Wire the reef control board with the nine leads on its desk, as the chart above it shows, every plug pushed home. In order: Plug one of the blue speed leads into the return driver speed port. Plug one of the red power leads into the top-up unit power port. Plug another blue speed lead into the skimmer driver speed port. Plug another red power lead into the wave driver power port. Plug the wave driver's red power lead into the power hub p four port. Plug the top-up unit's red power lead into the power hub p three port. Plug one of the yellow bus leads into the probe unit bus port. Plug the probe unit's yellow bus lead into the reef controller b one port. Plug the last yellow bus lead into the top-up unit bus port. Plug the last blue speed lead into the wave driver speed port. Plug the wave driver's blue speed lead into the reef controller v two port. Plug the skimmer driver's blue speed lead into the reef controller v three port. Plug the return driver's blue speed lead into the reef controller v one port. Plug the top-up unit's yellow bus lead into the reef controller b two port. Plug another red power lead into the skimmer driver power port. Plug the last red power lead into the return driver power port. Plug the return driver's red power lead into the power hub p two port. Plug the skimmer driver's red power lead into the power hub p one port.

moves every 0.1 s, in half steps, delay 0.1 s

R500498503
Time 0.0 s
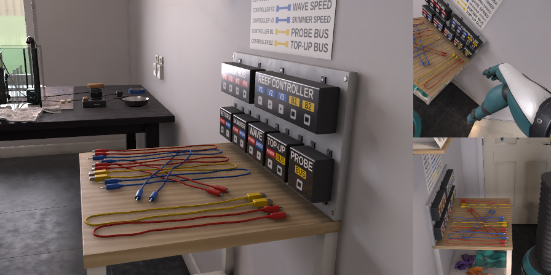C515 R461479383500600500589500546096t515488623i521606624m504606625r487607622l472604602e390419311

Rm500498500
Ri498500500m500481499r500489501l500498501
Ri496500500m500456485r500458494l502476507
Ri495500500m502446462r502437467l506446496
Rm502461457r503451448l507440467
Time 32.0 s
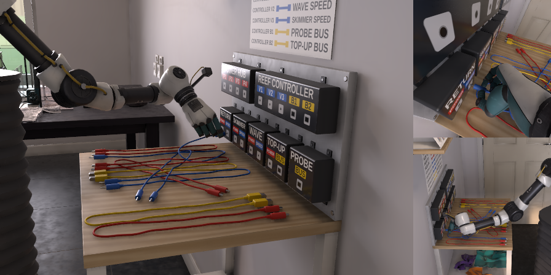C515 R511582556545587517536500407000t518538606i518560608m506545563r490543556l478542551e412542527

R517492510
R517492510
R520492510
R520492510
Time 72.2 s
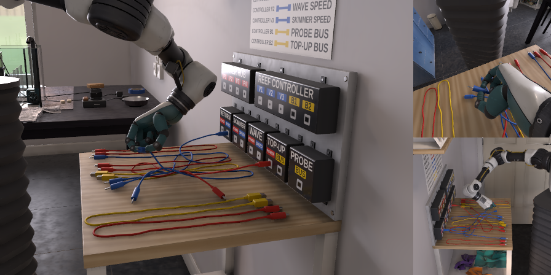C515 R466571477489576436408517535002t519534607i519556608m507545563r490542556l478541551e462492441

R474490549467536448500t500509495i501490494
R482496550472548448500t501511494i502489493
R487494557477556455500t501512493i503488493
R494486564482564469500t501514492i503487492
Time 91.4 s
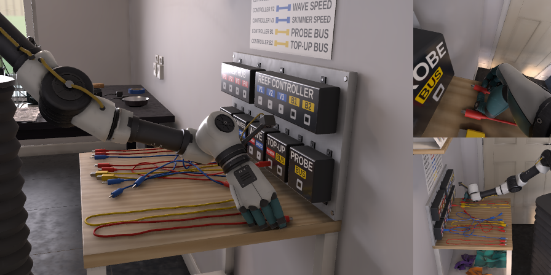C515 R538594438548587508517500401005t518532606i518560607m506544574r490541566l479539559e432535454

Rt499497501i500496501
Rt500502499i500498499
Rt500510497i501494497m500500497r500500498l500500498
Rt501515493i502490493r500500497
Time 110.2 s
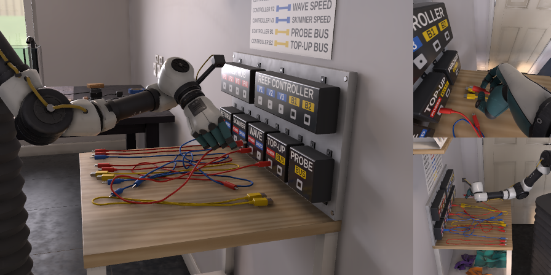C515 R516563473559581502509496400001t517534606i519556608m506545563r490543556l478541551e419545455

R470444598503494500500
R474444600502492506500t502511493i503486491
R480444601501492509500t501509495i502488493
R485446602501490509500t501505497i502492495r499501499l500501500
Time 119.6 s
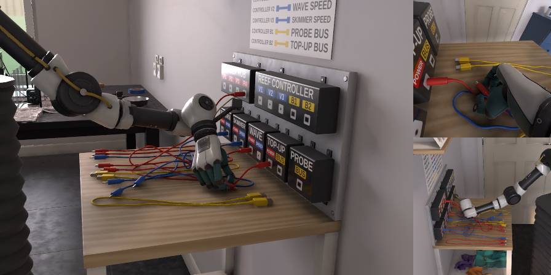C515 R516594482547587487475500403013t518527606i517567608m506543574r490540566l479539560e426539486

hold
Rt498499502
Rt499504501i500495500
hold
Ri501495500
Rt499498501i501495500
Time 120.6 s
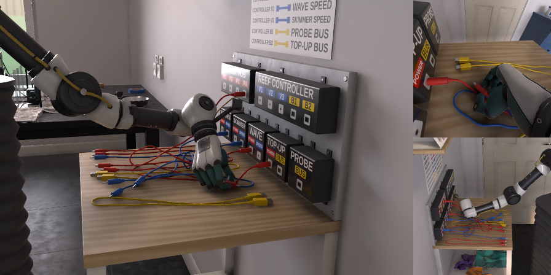C515 R516594482547587488475500403007t518529605i519558608m506543574r490540566l479539560e426539486

Rt499500501i500499499
Rt499506499i501494496m500500499r500500499l500500499
Rt500512497i502489493m500500497r500500497l500500497
Rt500515494i503486491l501500497
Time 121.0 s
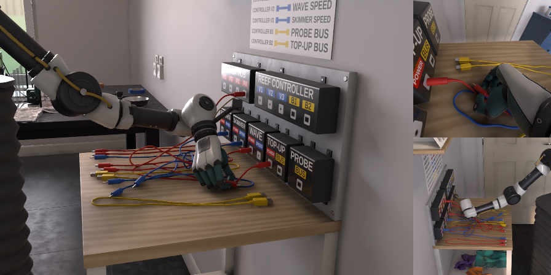C515 R516594482547587488475500403005t519529605i519555607m506543574r490540566l479539559e426539486

R495494496t500514494i503486491m500500497r500500497
R495482496t500513494i503485491m500500497r500500497l501501498
R493470498t500513494i503484491m500500497l501500498
R493460500m500500497r500500497l500500498
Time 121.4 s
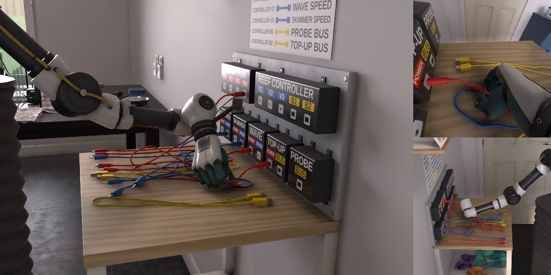C515 R516593482547587487474500403000t518535604i519555608m506543569r490540562l479539556e426539486

R490452503t502513494i504483489m500500497l500500498
R484444505m500500497r500501497l500500498
R485452503
R490472500t502514493i504482488m500501498r500501498l500501498
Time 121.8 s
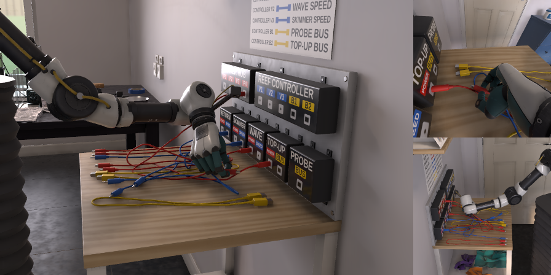C515 R515586483547587487475500403000t518535605i518555609m506543566r490540559l479540554e424541483

hold
R497496500
Ri504481487m500501499r500501499l500501499
hold
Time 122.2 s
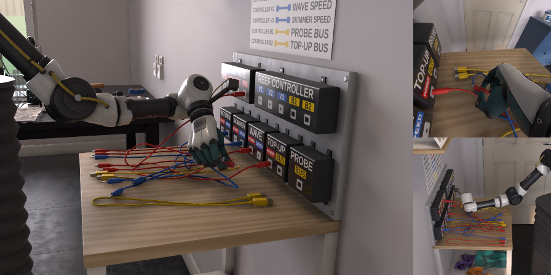C515 R514581483547587487475500403000t518535605i518556610m506544564r490541557l478541552e424542482

hold
R486476518499496498500r499502499
R474456536497492500500
R463436554496486498500
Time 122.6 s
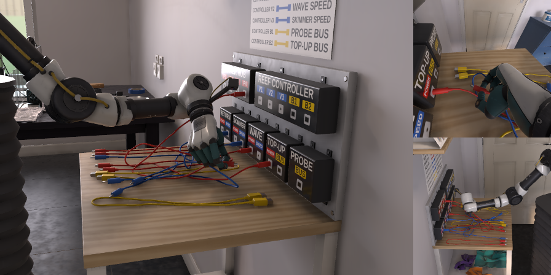C515 R513580484547587487475499403001t518535605i519556610m506545563r490542556l478541551e423542482

R458426565498484497500
R461422573499480496500
R469422580501476494500
R476424582500472497500
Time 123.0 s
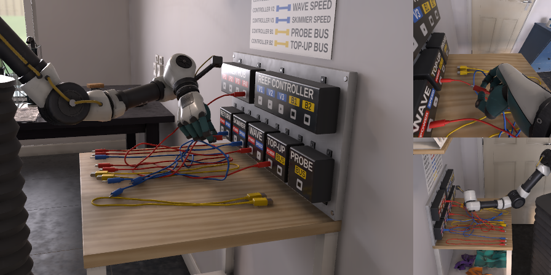C515 R506567497550586492486498401001t518535605i519556610m506545563r490543555l478541551e418545487

R483424585500472497500
R488424585502472499500
R493428589501472502500
R502428590501472504500
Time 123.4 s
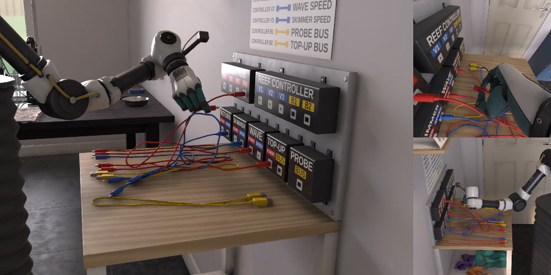C515 R503552514552585502506499400001t518535605i519556610m506545563r490543555l478541551e415543498

R513436589501472504500
R530466582501476504500
R542502568500480503500
R542526544
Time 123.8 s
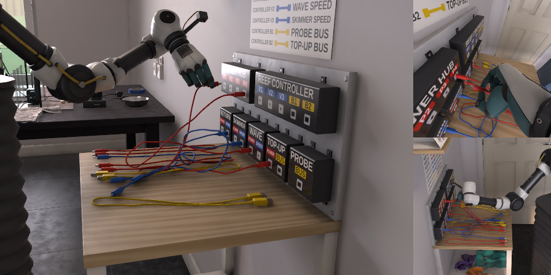C515 R506541532548587512524500403001t518535605i519556610m506545563r490543555l478541551e417534510

R531532522
R516520505
hold
R497496500
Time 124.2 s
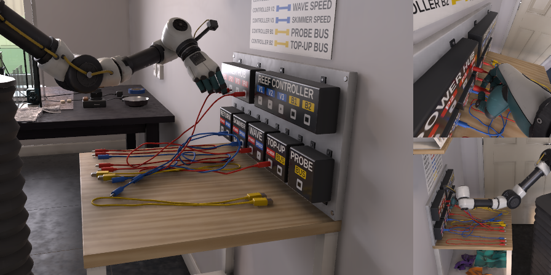C515 R513547539547588513529499404001t518535605i519556610m506545563r490543555l478541551e420529513

hold
hold
hold
R504500499501504502500
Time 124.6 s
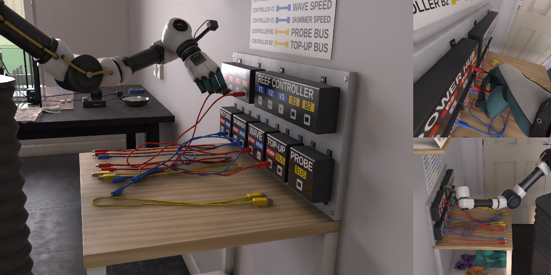C515 R513547539547587514529499404001t518535605i519556610m506545563r490543555l478541551e420530513

R511502502501508502500
R515498504
R514496505
R510492503
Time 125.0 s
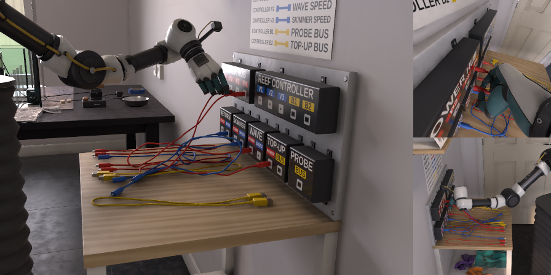C515 R515547539547588512525500403001t518535605i519556610m506545563r490543555l478541551e422527514

R504490505
R502490503
R505490504
hold
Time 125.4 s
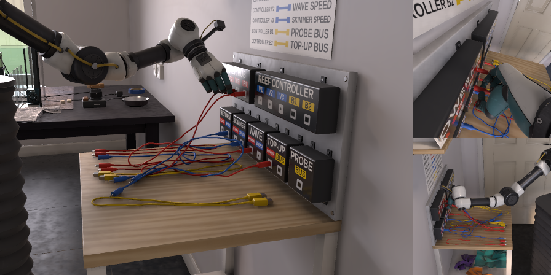C515 R517547539546588512525500403001t517535605i519556610m506545563r490543555l478541551e423525515

hold
hold
hold
R504492505t504520488i506475481r500500501
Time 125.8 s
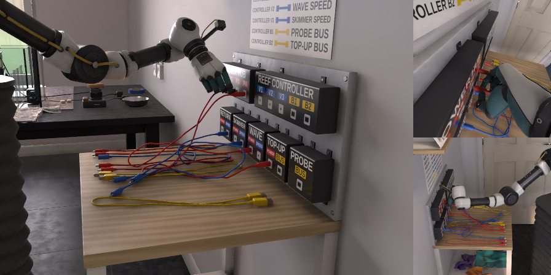C515 R517547539546588512525500403001t517535605i519556610m506545563r490543555l478541551e424524515

R506492505t505523485i507473477
R510492507t505524485
R515492507
R518492507r500500499
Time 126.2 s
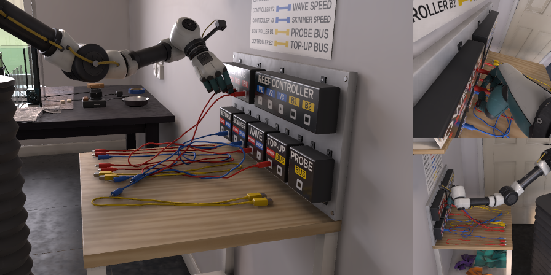C515 R517546540546588512525500403000t516535605i518556610m506545563r490543556l478541551e424523515

R519492509
hold
R509492506
R502494503
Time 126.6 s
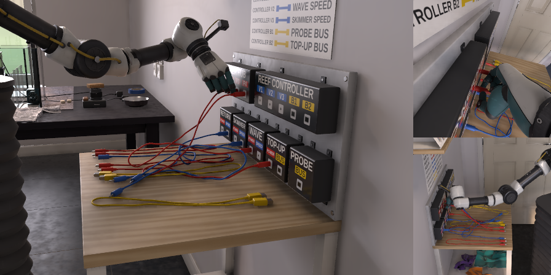C515 R519546540546588512525500403000t515536605i518556610m506545563r490543556l478541551e425521516

R496494501
R496494501
hold
hold
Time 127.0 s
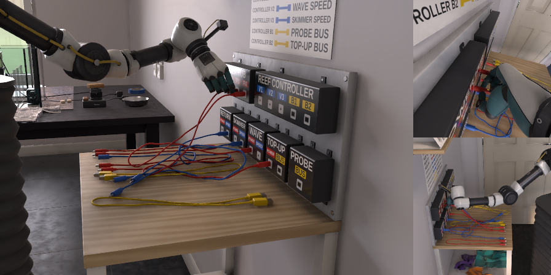C515 R519547540547588513525500403000t516536605i518556610m506545563r490543556l478541551e425523515

Rt503518489i505478484
Rt501507497i502491496
Rt500499500i500501500
Rt500496501i499503500
R498496501t500494501i499504499
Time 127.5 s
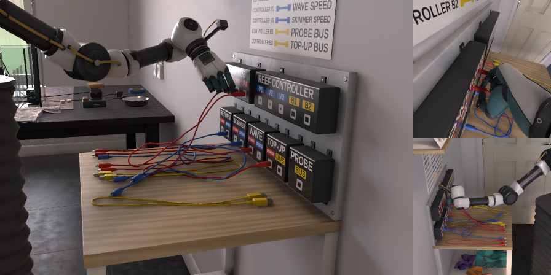C515 R518546540547588512525500403001t516535606i519558611m506545563r490543556l478541551e425523515

Rt500489501i499511497m500499505r500498504l500499503
Rt501495500i499511496m500498507r500499504
Ri500505498m500498508r500498507l501498506
R493492498i500499500m500500506r500500504l501499503
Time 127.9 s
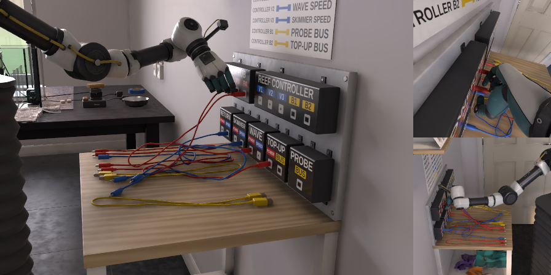C515 R519546540547588513525500403014t516526607i517566609m506544566r490542558l478541552e425522515

R482474496r500501503
R467456489r500500502l500500502
R449450471m500500501r500500502l500500503
R438460449500502500500l500500502
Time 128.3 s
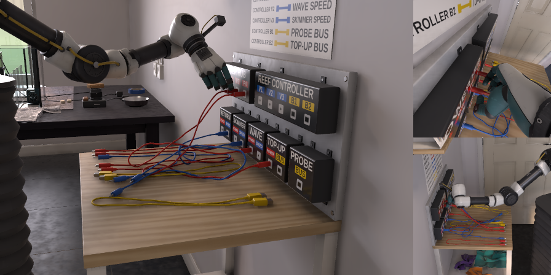C515 R517543540547588513525500403014t517526606i517567608m506544573r490542563l478539556e423524515

R449490423499502498500r500499501l501500502
R470518405499504498500r500499501
R483536396
R486538396497502500500
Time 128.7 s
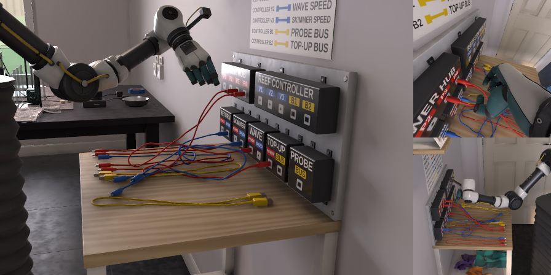C515 R506540525548587512524500403014t517527606i517567608m506544574r490541565l479539560e418536505

R483536399496502498500
R478534399496502498500
R477532400496500498500
R477534398496500498500
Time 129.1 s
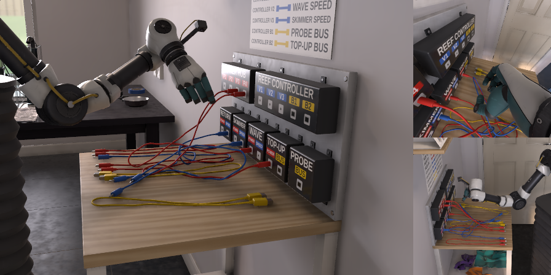C515 R504548504549587510523498403014t517527606i517567608m506544574r490540566l479539560e416546486

R485536397494500499500
R496540399493500500500
R510546406493498500500
R525552412496496501500
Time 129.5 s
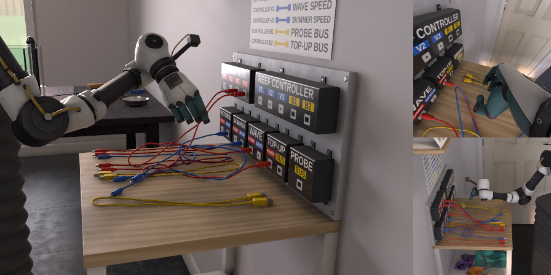C515 R501556484549587507524495403014t517527606i517567608m506544574r490540566l479539560e414550461

R541558423498496501500
R553562437502494503500
R562568452507494502500
R564570466510492503500
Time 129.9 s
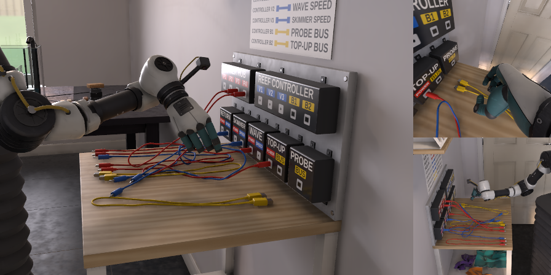C515 R509568468548587508527494404014t517527606i517567608m506544574r490540566l479539560e415544442

R547562480508494501500
R527548493506496501500
R508526501
hold
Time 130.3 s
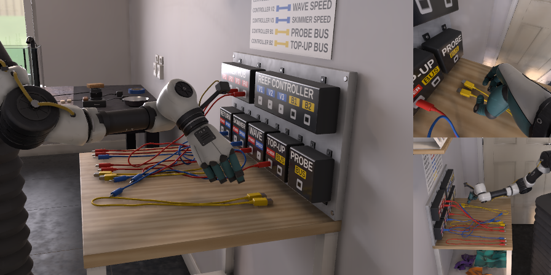C515 R518580462546588514531499405014t517527606i517567608m506544574r490540566l479539560e417542441

hold
R512504506491498494500
R525514511481498491500
R531520519476498490500
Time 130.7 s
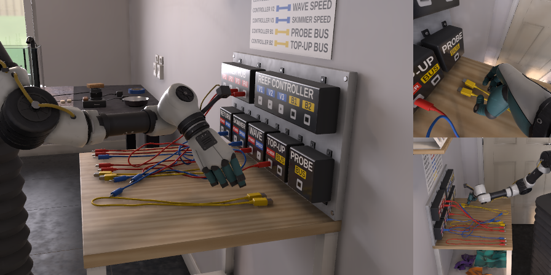C515 R520583463547587513531498405014t517527606i517567608m506544574r490540566l479539560e417543443

R530518520474500492500
R523524515482500493500
R517528510
R510526503
